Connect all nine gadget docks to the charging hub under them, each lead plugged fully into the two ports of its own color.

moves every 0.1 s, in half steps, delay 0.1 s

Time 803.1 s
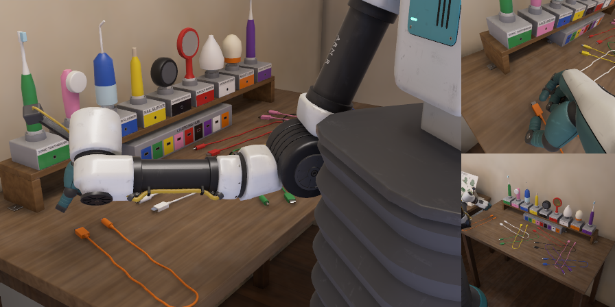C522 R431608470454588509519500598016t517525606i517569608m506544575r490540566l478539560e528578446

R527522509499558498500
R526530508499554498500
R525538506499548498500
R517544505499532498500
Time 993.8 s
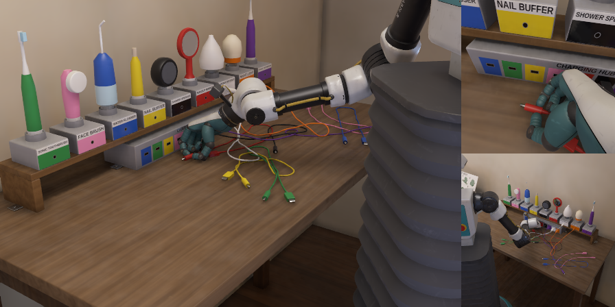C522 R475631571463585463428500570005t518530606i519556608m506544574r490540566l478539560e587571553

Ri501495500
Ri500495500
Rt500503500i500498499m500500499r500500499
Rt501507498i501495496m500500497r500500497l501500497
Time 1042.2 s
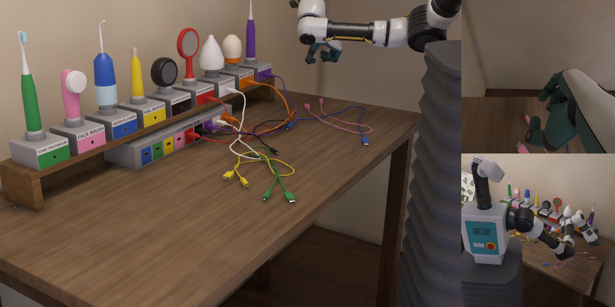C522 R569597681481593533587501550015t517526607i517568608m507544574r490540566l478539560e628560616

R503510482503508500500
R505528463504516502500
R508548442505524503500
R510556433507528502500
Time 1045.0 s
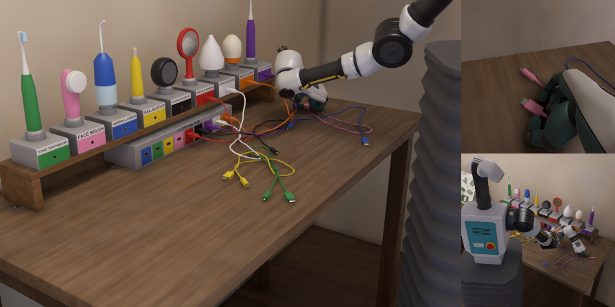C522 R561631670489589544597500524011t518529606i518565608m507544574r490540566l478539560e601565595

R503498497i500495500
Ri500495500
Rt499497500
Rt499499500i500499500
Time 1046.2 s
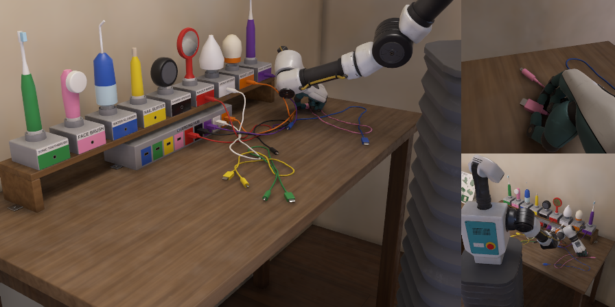C522 R561631670489589544597500524005t518532606i518560608m507544568r490540561l479539555e601565595

R503494497t501511495i502488494m500500497
R503478497t502517491i504483490m500500497r500501498l500501498
R502454499t502518490i504482489m500500497
R497424497503494500500t501513493i503486492r500501498l500501498
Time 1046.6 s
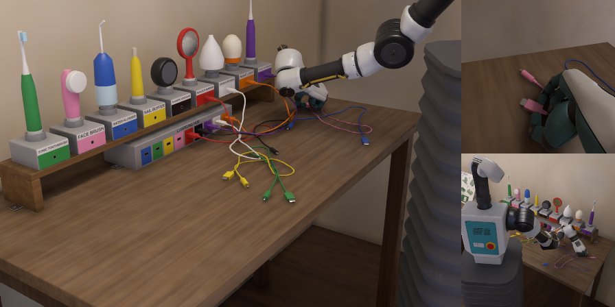C522 R561627670489589544597500524005t518532606i518560608m507544564r491540558l479540552e604566596

R495406491503486500500t501509496i502490495m500501498
R489404472499470498500t501511494i503488493r499501498l500501499
R485420452495456497500t501513493i502486492
R486448430492450497500t501515492i502484490r499502499l500501500
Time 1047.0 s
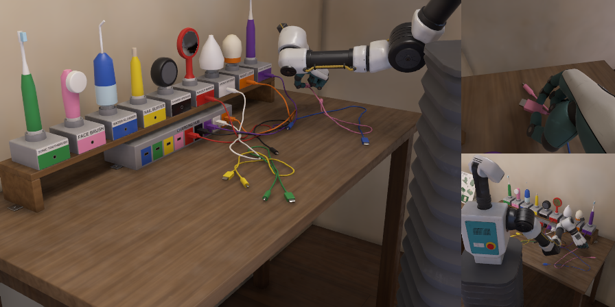C522 R559612667483590541592500538005t518532606i520560608m507545562r490541556l479541551e612568598

R493470416490454495500t502517491i502483489
R502488421497468497500t502519489i503481487
R510496441506482500500i503480486r500501500
R509500468t502520488
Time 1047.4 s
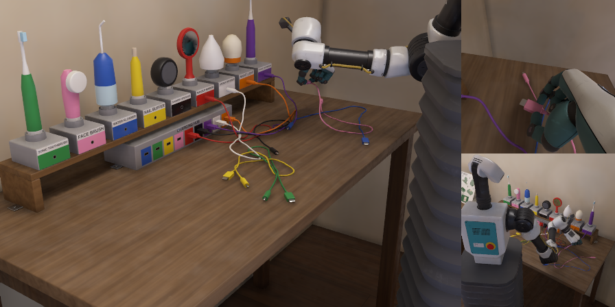C522 R558606652475591533579499562005t518533606i519560608m507545562r490542556l478542551e623574594

Rt502516491i503483489r500501499
R500498497t502511494i502487492m500501499l500501499
Rt501508495i502490494
hold
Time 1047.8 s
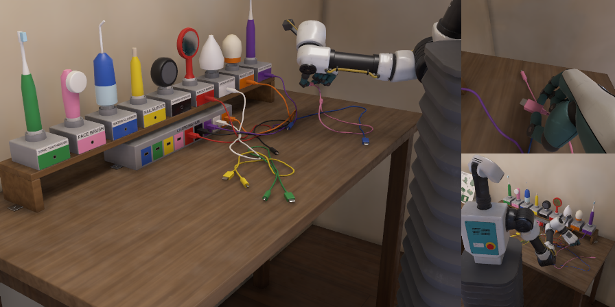C522 R559607649474590534578499563005t519532606i518560608m507546562r490543555l478542550e626576591

Rm500500501
hold
B501502502
B507508511
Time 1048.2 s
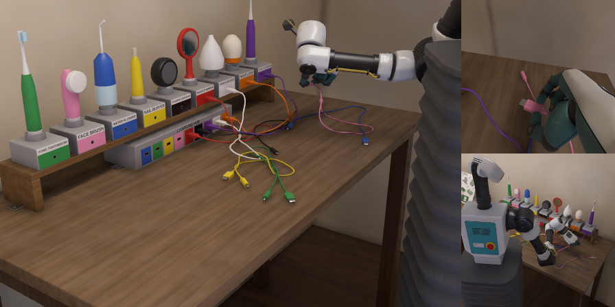C522 R558607649474591534577499563005t519532606i519560608m507546563r490543555l478543550e626576591

B516519525
B525530540
B532539551
B536545558
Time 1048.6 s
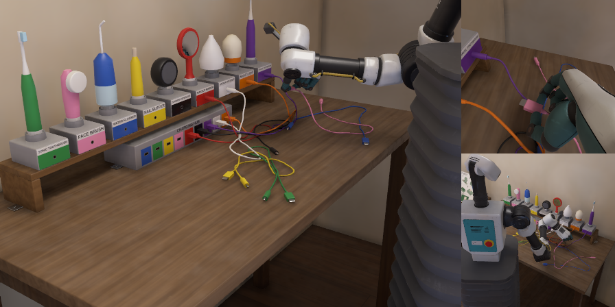C522 R539607634471590531572499570005t519532606i519560608m507546563r490543555l478543550e614576583

Rt500510495i501489494m500499500r500500501l500499501 B538549562
B536547560
B533543555
R506496504 B528535546
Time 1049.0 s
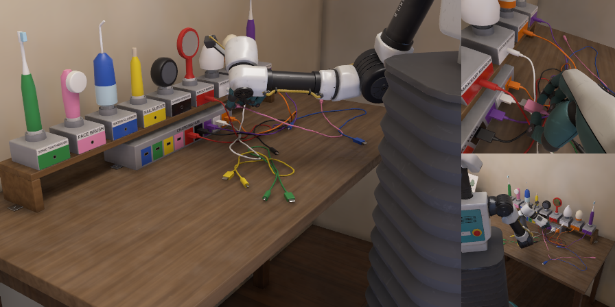C522 R497607589466591525557498582005t518532606i518560608m507545563r490543556l478542551e579576553

B522526535
B513515521
hold
R504498505498498501500
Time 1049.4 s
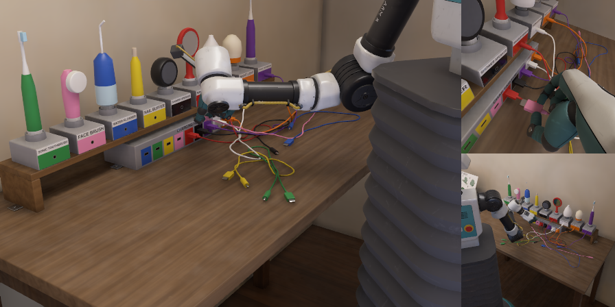C522 R485607572464590523550498586005t518532606i518560608m507545563r490543556l478542551e569576543

hold
hold
hold
hold
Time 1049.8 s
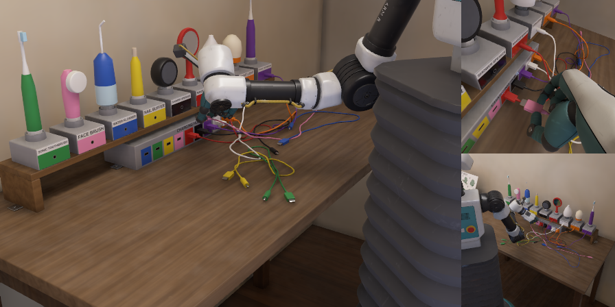C522 R486607574464591522550499587005t518532606i518560608m507545563r490543556l478542551e570576543

hold
hold
hold
hold
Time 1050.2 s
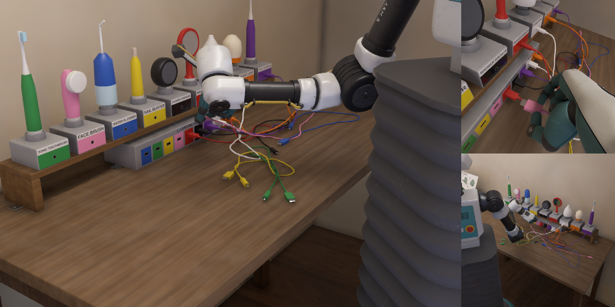C522 R485607573464591522550499587005t518532606i518560608m507545563r490543556l478542551e569576543

hold
hold
hold
R500524496
R496552495
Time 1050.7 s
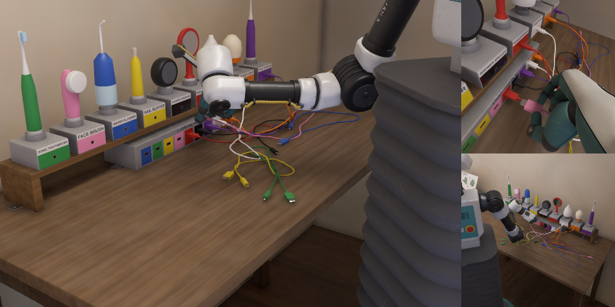C522 R485607573464591522550499587005t518532606i518560608m507545563r490543556l478542551e569576543

R486570503502500499500
R475568512
R467554519t501512494i503487493l501500500
R467532521t501514492i503485491
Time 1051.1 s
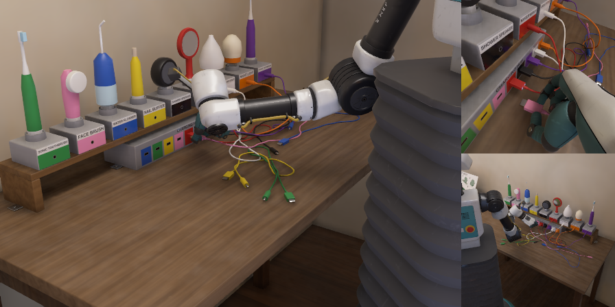C522 R481622575464591523550498587005t518532606i518560608m507545563r490543556l478542551e565576538

R480510514t501516491i503483490
Rt502518490i502481488
R502496499t503517491i501482489r500500499
Rt503513494i501486492m500501499r500501499l500500499
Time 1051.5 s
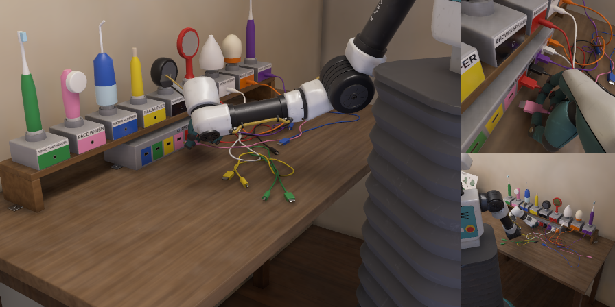C522 R478624577464591523550498587004t517533606i519560609m507545563r490543556l478542551e563575538

Rt502510495i502488493
hold
hold
hold
R493494503503504503500
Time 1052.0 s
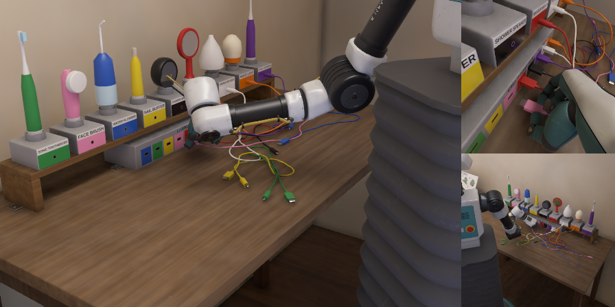C522 R478624578464591522550498587005t518532607i518560609m507546562r490544555l478542550e563575538

R483492506505506502500
R479492508505506502500
R483494506504506500500
R489496506
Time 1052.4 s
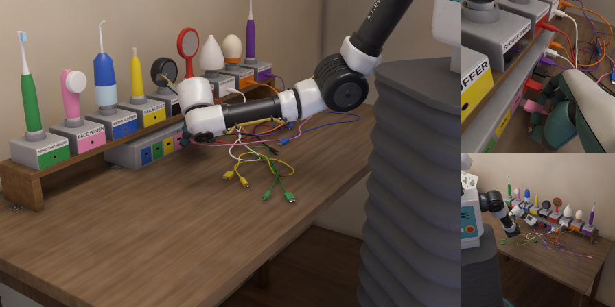C522 R475623579464589526553497585005t518532607i518560609m507546562r490544555l478542550e559574536

R493496505
R497496503
R495496504t501512493i503487492m500499501r500499500l501500501
Rt501515492i503485491
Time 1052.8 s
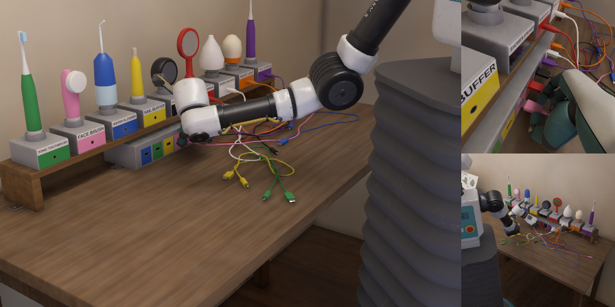C522 R474623580464589528554496584005t518532607i518560609m507546562r490544555l478542550e556573536

Rt502517491i504483490
Rt502518490i502481488
Rt503520488i503479486
Rt503521487i505479485
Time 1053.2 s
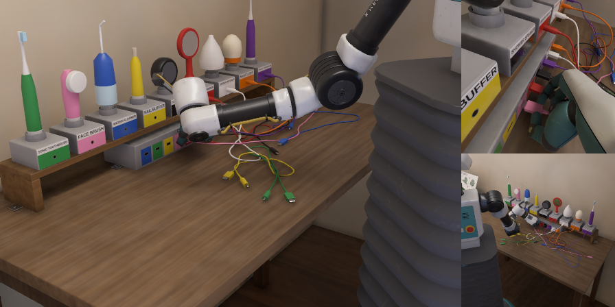C522 R473623580464589528554496584005t518533607i518560609m507545563r490543556l478542551e556572536

hold
hold
hold
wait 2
R496498501t503524484i506476482
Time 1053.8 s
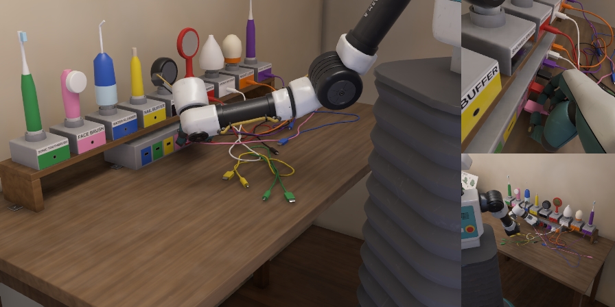C522 R473623580464589528554496584005t519533607i518560609m507545563r490543556l478542551e556572536

R493498503t504528481i507473479
R491498505t503528480i507473478
R489500506
Rt503528480
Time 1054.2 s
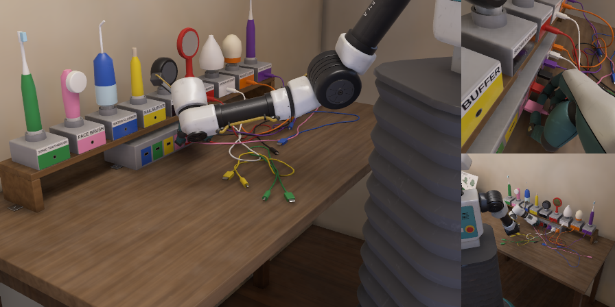C522 R472623581464589528554496584004t519533607i518560609m507545563r490543556l478542551e554572536

hold
hold
hold
hold
hold
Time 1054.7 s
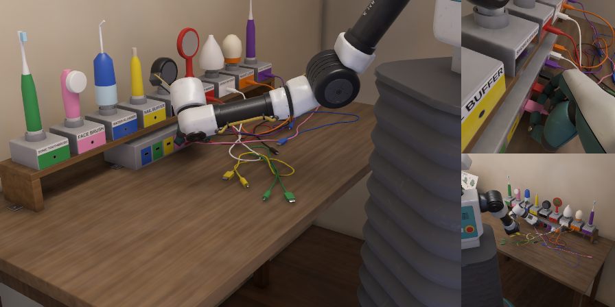C522 R472623581464589528554495584004t519533607i518560609m507545563r490543556l478542551e554572535

hold
R498498501t502526482i506474480
Rt501513493i503487492
R499498498t500499500i500501500
Rt500497500i499503500
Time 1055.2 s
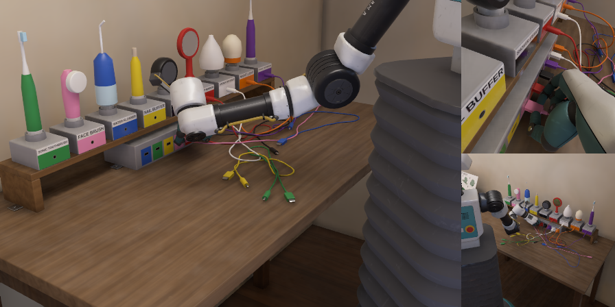C522 R472623581464589528554495584004t519533607i518560609m507545563r490543556l478542551e554572536

R501496497t500495500i499505500
R503496497500500500500t500494500i499506499m500499504r500499502l500499501
R509498495500502500500t499498500m500498507r500498506l501498505
R510498492499502503500i499503499m500499509r500499505l500499504
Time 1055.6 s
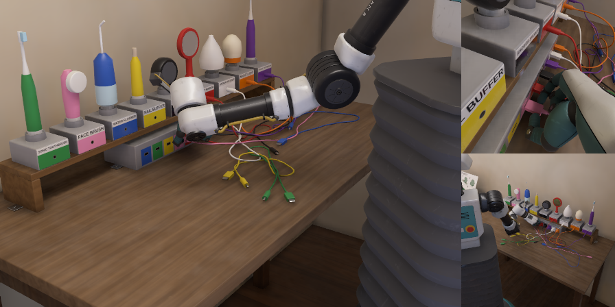C522 R472623581464589528554496584011t519528607i518564609m507545563r490543556l478542551e555572536

R515498490495504504500i500499500r500499503l500499503
R517498489495506504500t499506500i500495500m499501505r500499506l500499505
R514498492495504504500
R511498494i501495500
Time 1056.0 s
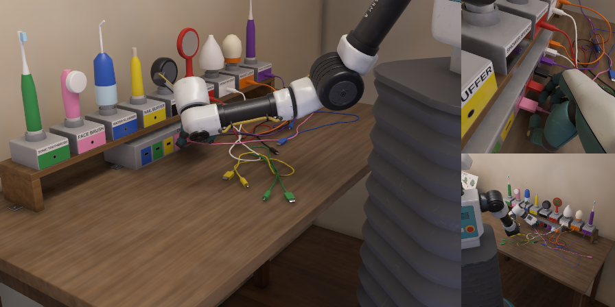C522 R475623579463589527557499582008t518530607i518564608m506544573r490540563l478539557e558573536

R506498498498502501500i501495500m500500501
Ri501495500
R499500498i500495500
Rt500502500i500495500
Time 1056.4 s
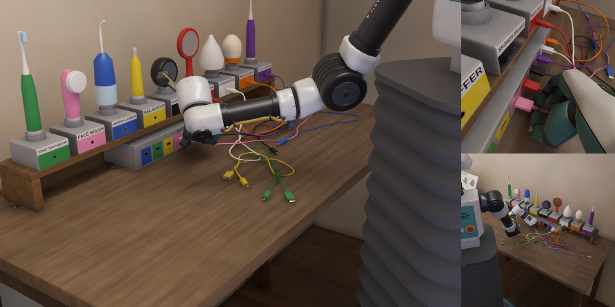C522 R475624579463589526558500582002t517534607i519559608m506544574r490540566l478539559e558573537

R500500500t500503500i500495500
R498498501t500503499i501495499
R496496501t500503499i501495499
R494494502t500499499i500499499
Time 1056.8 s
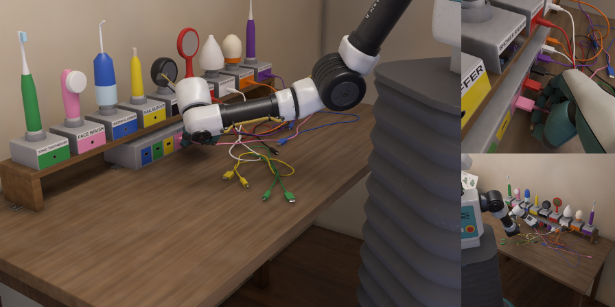C522 R475624579463589526558500582000t517536607i519554608m506543574r490540566l478539559e557573536

Rt501503498i501496498m500500499r500500499l500500499
Rt501507496i501492495m500500497r500500497l501500497
Rt502510495i502490494
Rm500500497r500500497
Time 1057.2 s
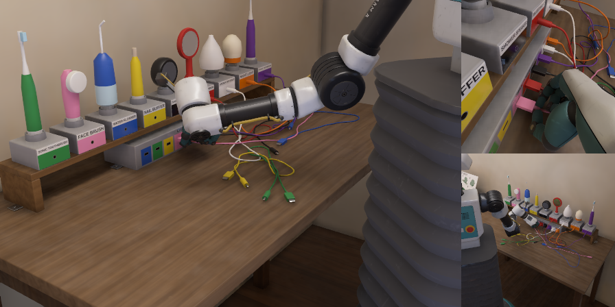C522 R475624579463589526558500582000t517537606i519553608m506543573r490540565l479539558e557573536

Ri502491495m500500497r500500497l501501497
R496496501t501511494i502489493m500500497
R493496503t502512494i503488493m500500497r500500497
R491496504m500500497r500500497l500500498
R488496507m500500497l500500498
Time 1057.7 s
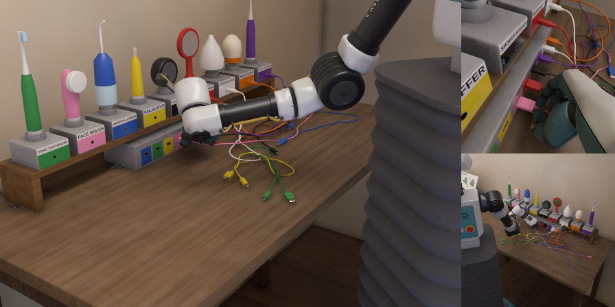C522 R475625580463589526558500581000t517538605i519552607m506544568r490540561l479540554e557573536

R488496507m500500497r500501497l500500498
Rm500500497l500501498
hold
Rm500501498r499501499
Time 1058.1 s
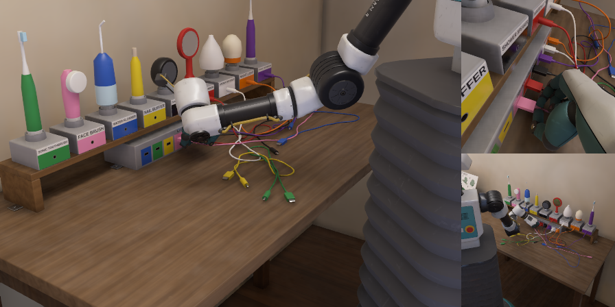C522 R475625580463589526558500581000t517538605i519552607m506544565r491541558l479540552e556572536

hold
Rl500501500
R493494503t502508496i502493496m500500502r500500501l500500501
R494494500t501501499i500501499m500499504r500499506l501499505
R496494500t501496501i499507501m500499509r500499505l500498505
R496492500t500495501i498508501m500501508l501498507
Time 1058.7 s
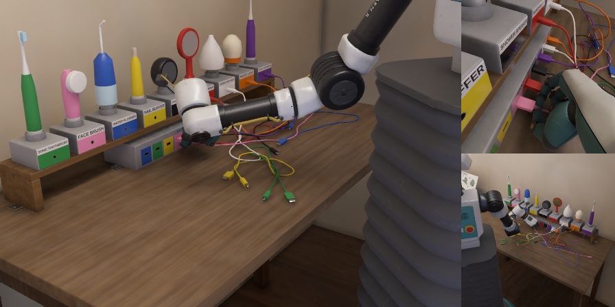C522 R475625580463589526558500581000t518538605i521553607m506544565r490541558l479541553e557573536

R502492499i498508501m500500506r500500502l500499504
R507488495500500500500t501496502i498506501m500500504r500500502
R515472490i498504500r500500502l500500501
R525456482500498500500i499500500r500500502
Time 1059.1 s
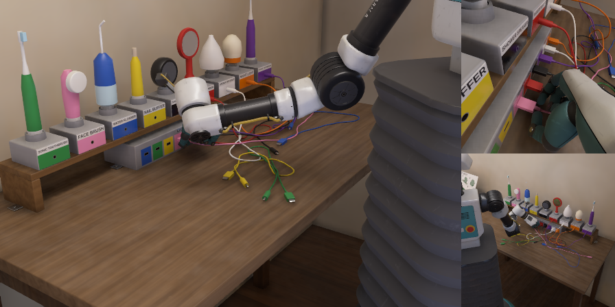C522 R475624579463589526558501581006t518532607i518563608m506544574r490541563l479539559e558573537

R538440471500490500500t500501500i500498500r500500502
R550438462500480500500t499495499i499505499
R548454463500462500500t499493500
R539478466500448500500i499506500
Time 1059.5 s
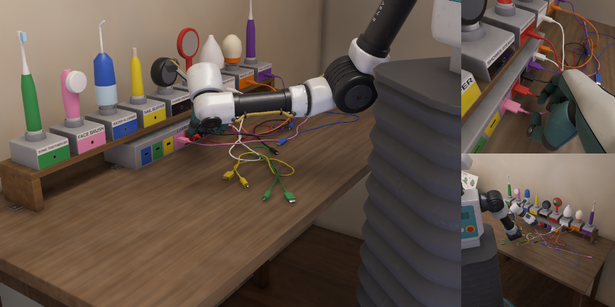C522 R481614574461589523552501585007t518531607i518563608m506544574r490541565l479539559e567576540

R530494472500440500500t500497500
R524498474500442500500
R522500474500440500500
R522502473500440500500
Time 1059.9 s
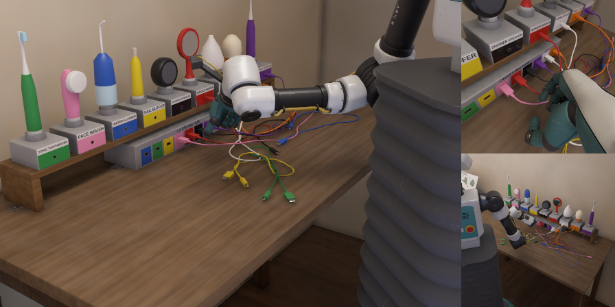C522 R488612567455589505512501599016t517525607i517569608m506544574r490541565l479539559e589576550

R524502472501440502500
R522500473501440502500
R522500473500438500500
R520500473500440500500
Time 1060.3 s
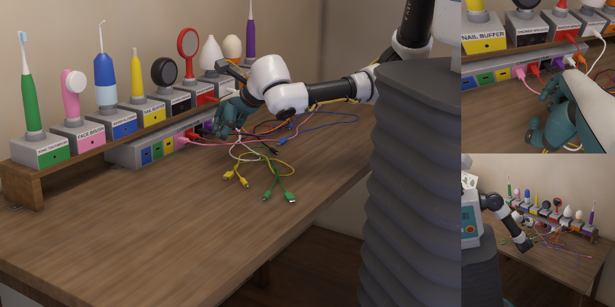C522 R493612562456589488474500597016t517525607i517569608m506544574r490541565l479539559e600571559

R519502471498440501500
R519502471498440501500
R519502471500440500500
R517502472500440500500
